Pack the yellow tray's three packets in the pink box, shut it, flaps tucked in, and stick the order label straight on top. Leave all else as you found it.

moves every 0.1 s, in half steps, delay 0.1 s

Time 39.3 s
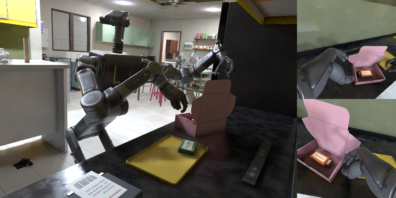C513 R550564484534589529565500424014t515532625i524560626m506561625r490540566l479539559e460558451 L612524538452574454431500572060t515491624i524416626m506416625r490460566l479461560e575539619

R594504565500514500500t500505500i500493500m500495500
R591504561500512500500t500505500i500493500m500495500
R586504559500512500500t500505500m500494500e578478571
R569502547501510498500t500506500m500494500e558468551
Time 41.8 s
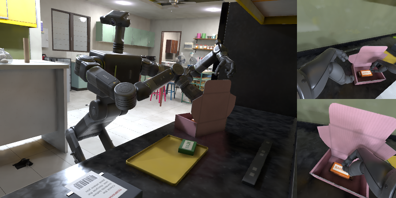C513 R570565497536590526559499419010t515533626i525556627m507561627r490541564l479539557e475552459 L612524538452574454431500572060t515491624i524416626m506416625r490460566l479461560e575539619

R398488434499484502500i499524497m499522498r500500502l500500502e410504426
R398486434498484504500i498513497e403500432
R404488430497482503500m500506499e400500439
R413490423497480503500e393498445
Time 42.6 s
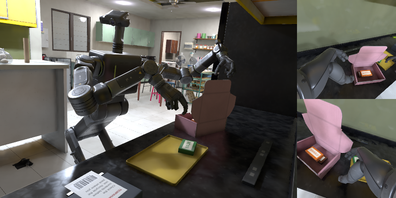C513 R538564467526592531578499438069t515505625i524589625m506588625r490541566l479539560e437552439 L612524538452574454431500572060t515491624i524416626m506416625r490460566l479461560e575539619

R526524389497472503500
R532526390497472503500
R534524395495474502500
R532524401495476502500
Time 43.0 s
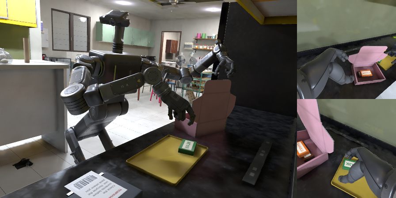C513 R543569445517592534589500454069t515505625i524589625m506588625r490541566l479539560e439551439 L612524538452574454431500572060t515491624i524416626m506416625r490460566l479461560e575539619

R524516423496480500500
R512510453497488501500
R504502480498494499500
R499500493
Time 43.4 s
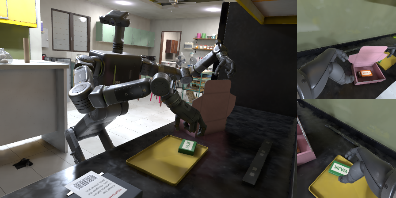C513 R547572432513593534593500464069t515505625i524589625m506588625r490541566l479539560e445549440 L612524538452574454431500572060t515491624i524416626m506416625r490460566l479461560e574539619

R498498499498500499500
hold
hold
R501538513
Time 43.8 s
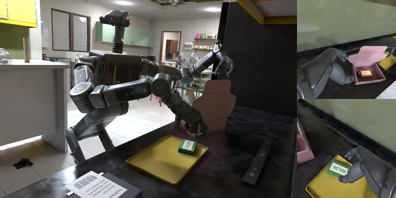C513 R547572431513593533593500464069t515505625i524589625m506588625r490541566l479539560e445549440 L612524538452574454431500572060t515491624i524416626m506416625r490460566l479461560e574539619

R503576523
R504592521
R501570509i500497500m500497500
R497542501t500503499i500495500m500495500
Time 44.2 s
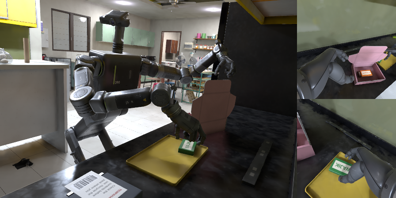C513 R548585434513593533593500464069t515505625i524589625m506588625r490541566l479539560e444556443 L612524538452574454431500572060t515491624i524416626m506416625r490460566l479461560e574539619

R496518500i500495500m500495500
Rt500503500i500495500m500495500
R497500501t500505500i500495500m500495500
Rt500505500i500495500m500495500
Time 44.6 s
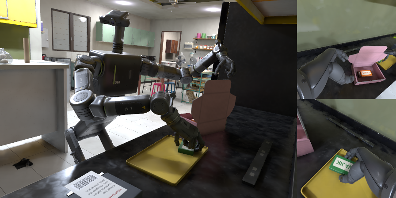C513 R548589435513594533593500464060t515508624i524583625m506583625r490541566l479539560e443558443 L612524538452574454431500572060t515491624i524416626m506416625r490460566l479461560e574539619

Rt500505500i500495500m500495500
Rt500501500i499499500m500499500
Rt501506500i499498500m500498500r500500499l500500499
Rt500503500i500499500m500499500
Rt500501500i501500500m500500501r500500501l500500501
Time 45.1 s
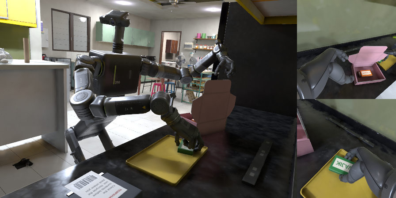C513 R548589435513594533593500464056t515510624i524581625m507581625r490541565l479539559e444558443 L612524538452574454431500572060t515491624i524416626m506416625r490460566l479461560e574539619

Rt500499500i501501500m500501500r500500501l500500501
Rt500498500i500502500m500502500
Rt500498500i500502500m500503500
Rt500498500
Rt500499500
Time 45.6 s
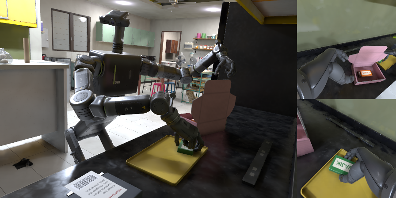C513 R548589435513594533593500464061t515507624i525583625m507583625r490541566l478539560e443558443 L612524538452574454431500572060t515491624i524416626m506416625r490460566l479461560e574539619

Rt500501500m500503500
R498502499
R498504499m500503501
R498506499t500505500i499495500m499496501
Rt500505500
Rt500505500i499495500m499496501
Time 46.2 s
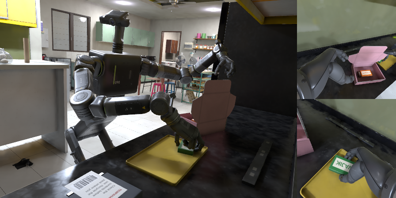C513 R549589434514594533593499464056t515509624i524580626m507581625r490541566l478539560e444558443 L612524538452574454431500572060t515491624i524416626m506416625r490460566l479461560e575539619

Rt501500500i500501500m499495501
Rt501504500i500498500m499499500l501500499
Rt501509500i500496500m499497500r500500497l501500498
Rt500514499i499493499m499496499l501500497
Rr500500497
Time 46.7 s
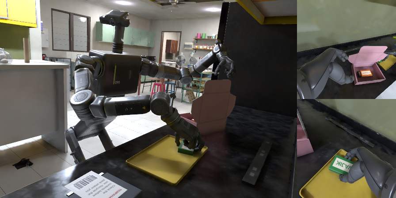C513 R549589434514594533593499464055t515510625i524580626m507581625r490541565l479539559e444558443 L612524538452574454431500572060t515491624i524416626m506416625r490460566l479461560e575539619

Ri499493499m499494499r500500497l501500497
Rr500500497
Rr500500497l500500498
Rr500500497l500500498
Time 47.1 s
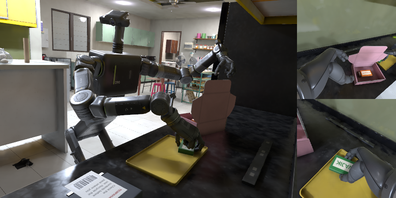C513 R549589434514593533593499464054t515511624i524580625m507581624r491540561l479539555e444558443 L612524538452574454431500572060t515491624i524416626m506416625r490460566l479461560e575539619

hold
R495498502r500501497l500501498e500492496
R494462504
R492422509502502501500
R485400535501512498500m500494500r499501499l500501499
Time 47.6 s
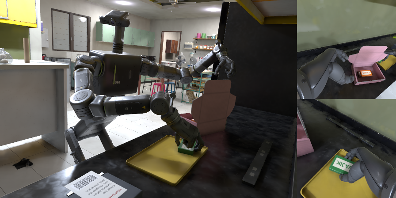C513 R548586435513594533593500464054t514511624i523580625m506581625r491541557l479540553e443555442 L612524538452574454431500572060t515491624i524416626m506416625r490460566l479461560e575539619

R472414566500520500500
R460438592500528500500
R456454601500530500500r500501499l500501499
R459466606502532501500
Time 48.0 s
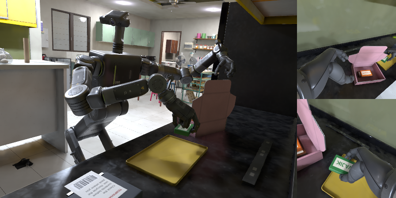C513 R543571448518594530587499451054t514511624i523580625m506580625r490542557l478541552e438552439 L612524538452574454431500572060t515491624i524416626m506416625r490460566l479461560e574539619

R464468609502532501500
R483470610502532501500e544494510
R505474609502530501500e576490522
R538482604502526501500e602490535
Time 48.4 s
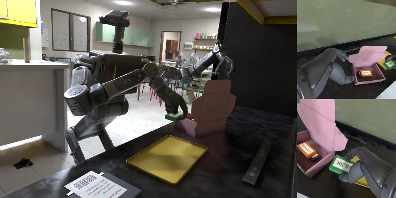C513 R539566469524593526575500434054t514511624i523580625m506580625r490543556l478542551e445551441 L612524538452574454431500572060t515491624i524416626m506416625r490460566l479461560e575539619

R563492590500522500500e614494549
R583498579500518500500e614492560
R590502569500514500500e604490567
R592502564500512500500e595486572
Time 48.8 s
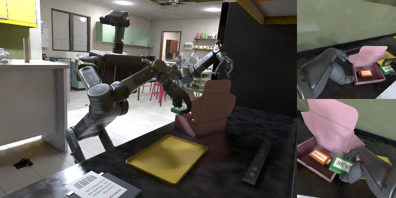C513 R553565486527593523564500424054t514511624i523580625m506580625r490543556l478542551e466550451 L612524538452574454431500572060t515491624i524416626m506416625r490460566l479461560e575539619

R593504562500512500500e591484576
R589504560501512498500e582478577
R581504555501512498500e568462564
R556502537e546458544
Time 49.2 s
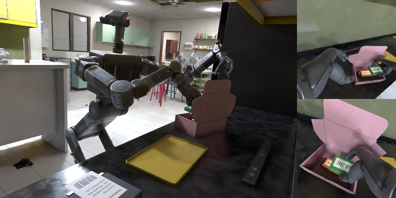C513 R571566497529594521558500418054t514511624i523580625m506580625r490543556l478542551e483545465 L612524538452574454431500572060t515491624i524416626m506416625r490460566l479461560e575539619

R529498519501504498500e524468521
R507496505501502498500e509484508
Re505494504
R498498499
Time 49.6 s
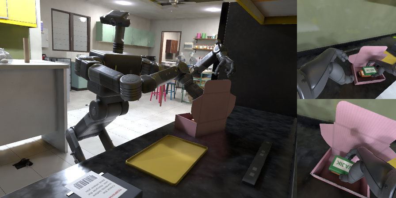C513 R577566501530593520555500417054t514511624i523580625m506580625r490543556l478542551e486541468 L612524538452574454431500572060t515491624i524416626m506416625r490460566l479461560e575539619

hold
hold
R496532500e496500494
R494564499e494498489
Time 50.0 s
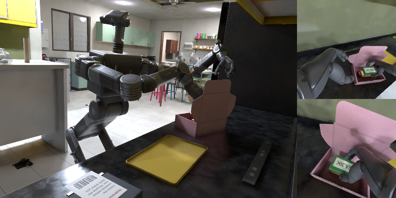C513 R578567501530593520555500417054t514511624i523580625m506580625r490543556l478542551e485541467 L612524538452574454431500572060t515491624i524416626m506416625r490460566l479461560e575539619

R494568499e495500491
R496542498t500509500i500495500m500496499e498496495
R497518501t500503500i500498500m500498500e501490498
R498506499t500499500i500501500m500501500e503486499
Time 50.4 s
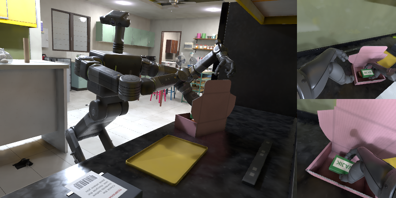C513 R577578501530593520555500417055t514511625i524580625m506580625r490543556l478542551e484540466 L612524538452574454431500572060t515491624i524416626m506416625r490460566l479461560e575539619

Rt500499500i500502500m500502500
Rt500499500i500502500m500502500
Rt500498500i500503500m500503500
Rt500496500i500505500m500505500r500499501l500499501
